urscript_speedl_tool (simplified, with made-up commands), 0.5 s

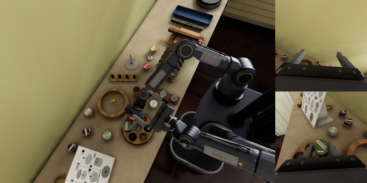R -128 1043 283, -51 58 -64, -78 1 63, 49. L -22 700 275, -77 8 63, 55 -41 73, 110. Base. Camera 1138, -6 90 43, 100 6 0

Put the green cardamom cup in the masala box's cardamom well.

right: speedl(in_tool([-0.049, 0.002, 0.032, 0.00, 0.00, 0.00]), a=5)
right: rq_move(165)
left: speedl(in_tool([0.000, 0.000, 0.000, 0.00, 0.00, 0.00]), a=5)
left: rq_move(0)
set_base([0.000, 0.000, 0.000])
